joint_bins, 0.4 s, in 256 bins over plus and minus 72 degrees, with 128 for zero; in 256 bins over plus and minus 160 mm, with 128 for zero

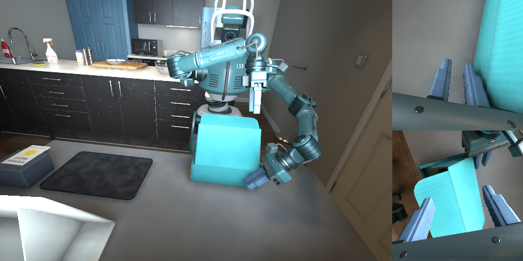R joints 100 1 -74 74 82 -99 -16, 499 76 267, 26 10 -96, 97 -4 26, 68. L joints 75 20 -78 42 116 -69 -76, 630 80 51, 3 -67 -74, -100 -3 -2, 18. Torso joints 336. Base. Camera 1108 -86 477, -89 -5 -46, -8 99 5

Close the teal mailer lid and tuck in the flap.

125 130 126 134 127 130 129 157 128 129 128 129 128 128 129 43 128 128 128 128
